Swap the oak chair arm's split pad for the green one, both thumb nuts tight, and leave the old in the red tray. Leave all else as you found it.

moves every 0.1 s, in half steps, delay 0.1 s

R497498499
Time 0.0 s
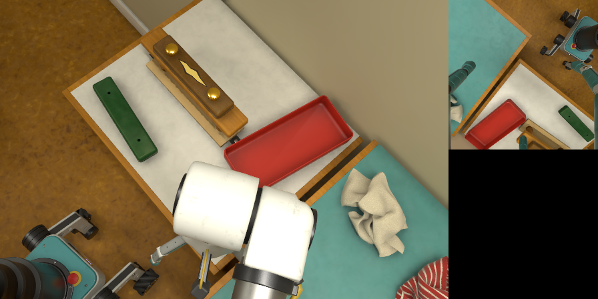C572 R496684268500600500423500564175t500404700i583548700m417548700e480615180

hold
R499498498500502500500
R504498495503504501500
R509498489504506502500
R514500485507510503500
R519502482508512504500
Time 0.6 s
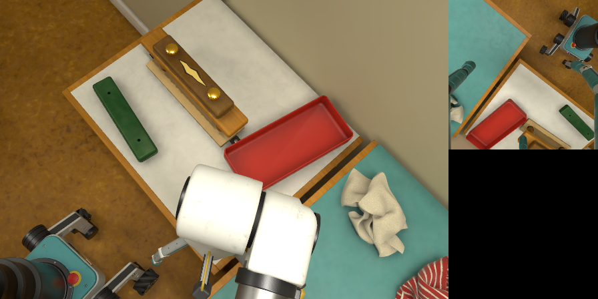C572 R497684267499600501425499566175t500404700i583548700m417548700e480617179

R524504479511516505500e504550463
R528508476512516507500e504556463
R529512475511518509500
R529518478512518511500
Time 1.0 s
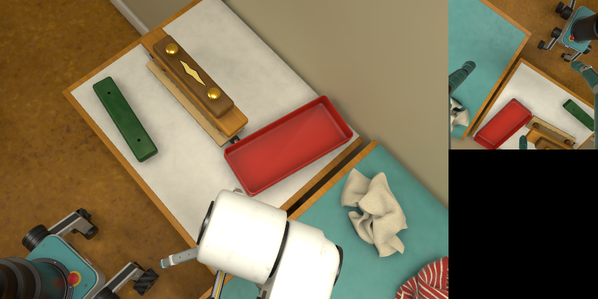C572 R501685264497600507430493571175t500404700i583548700m417548700e481623174

R528524481513520513500
R527530486515518514500
R527536494513518515500e523602480
R524540503514516517500e526604492
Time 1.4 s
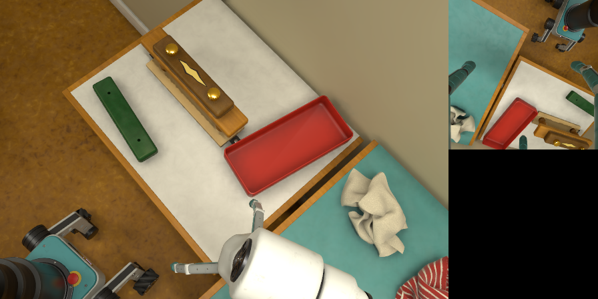C572 R506689261491598516439482577175t500404700i583548700m417548700e482636168

R518546516512512518500e532606507
R513548530512508518500e534606518
R508548543510506518500
R503546558508502519500
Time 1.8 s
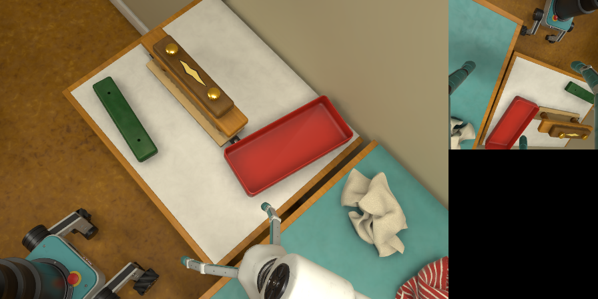C572 R509697263482595524448470580175t500404700i583548700m417548700e487653168

R495542571505500518500e545588563
R490538584504496517500e545570573
R484530593501492512500e545554588
R478522602498488508500e546546599
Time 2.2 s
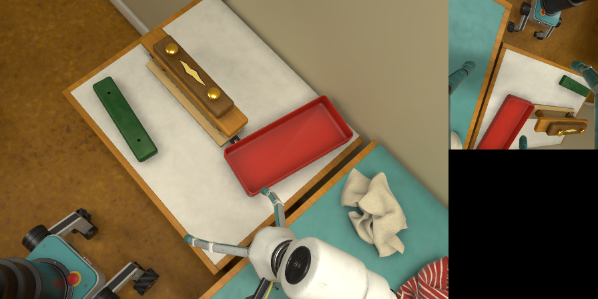C572 R509704274472592528452461579175t500404700i583548700m417548700e495669178

R472514608496486505500e544532608
R469506611496486501500e540516608
R467498612495482496500e537500615
R465494613493480490500e532486618
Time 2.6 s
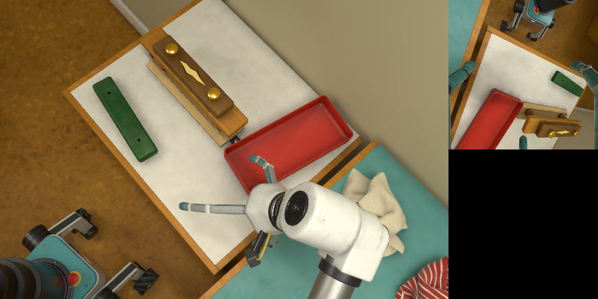C572 R505708291466591525448460576175t500404700i583548700m417548700e503675196

R467488612493478486500e527474622
R468482609492476481500e519464617
R469476601491478480500e513454615
R472472591491480477500e506446609
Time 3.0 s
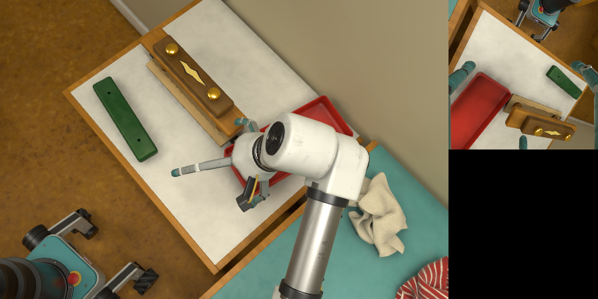C572 R501707309469594516437467570175t500404700i583548700m417548700e508672216

R473470581490482475500e500440597
R477468573492484474500e495438585
R481466564492486474500e491438576
R484466555493488476500e488442568
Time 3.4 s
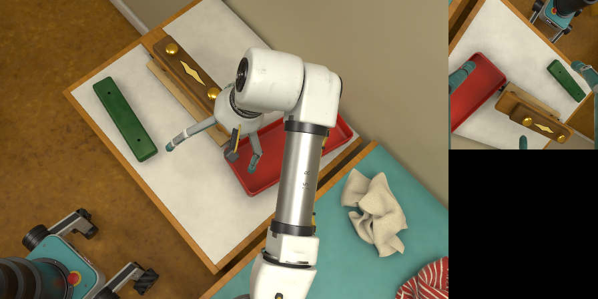C572 R498703323480598508426480564175t500404700i583548700m417548700e509662234

R487468545493490478500e487444555
R489470537494492480500e487454548
R493474529495494482500e487458538
R493478522497494485500e490468524
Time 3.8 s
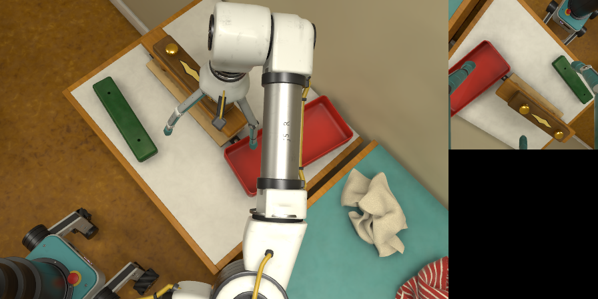C572 R497698331492600502420492560175t500404700i583548700m417548700e507653245

R496482515498496489500
R497488509
R498494504499500496500
R497496502
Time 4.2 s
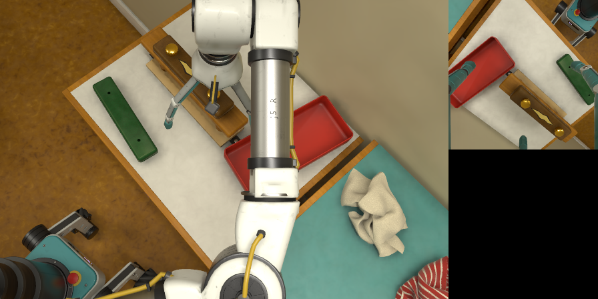C572 R497695334499600500418499558175t500404700i583548700m417548700e505648249

hold
hold
hold
hold
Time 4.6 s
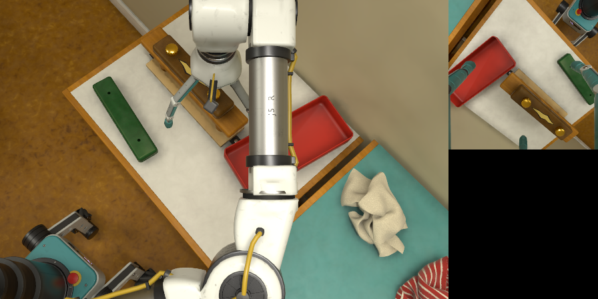C572 R497695334500600500418500558175t500404700i583548700m417548700e505647249

hold
hold
R494496499
hold
hold
R494496499
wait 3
R498500504500502500500t500501500i499500500m501500500
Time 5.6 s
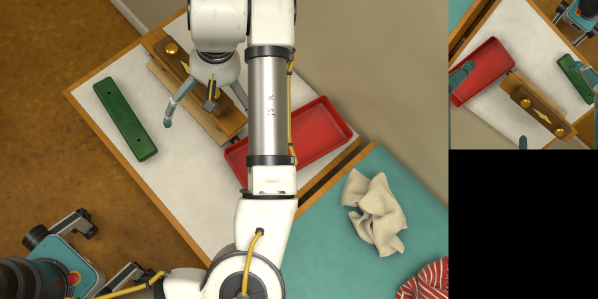C572 R496695334500600500418500558175t500404700i583548700m417548700e505647249

R497506509500506500500t500512504i485492505m515492505e498492504
R497514517500514500500t500502500i498499500m502499500
R497518524500520500500t500504499i498498499m502498499
R496522527500522500500t500506498i497498497m503498497
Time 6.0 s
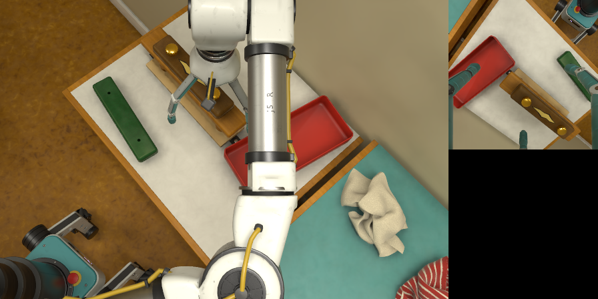C572 R496696336500600500421500561166t500409701i577545702m423545702e504646250

R497524528500524500500t500510499i493496499m507496499
R496524529500524500500t500510499i491495499m509495499
R496524529500524500500t500511500i490495500m509495500
R496524529500524500500t500512500i490494500m510494500
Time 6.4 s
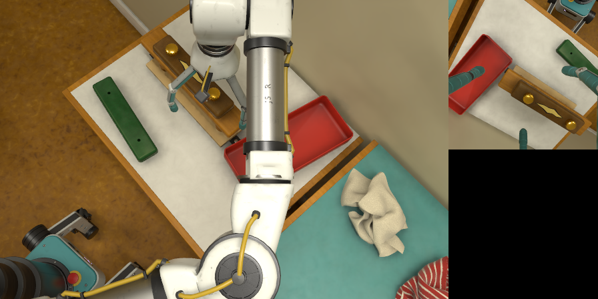C572 R496701341500600500430500572143t500422699i567539700m433539700e504647254

R496524529500524500500t500512500i490494500m510494500
R496524529500524500500t500512500i490494500m510494500
R499524530502526499500t500512500i490494500m510494500
R497524531502524499500t500512500i490494500m510494500
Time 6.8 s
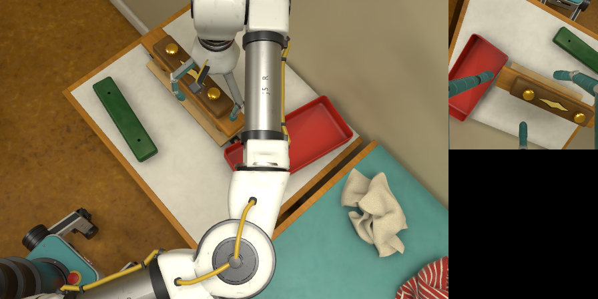C572 R496705346499600499441500581111t500439700i554531700m446531700e503649258

R497524528502524499500t500512500i490494500m510494500
R496524529500524500500t500512500i490494500m510494500
R496528529500524500500t500512500i490494500m510494500
R496536527500522500500t500512500i490494500m510494500
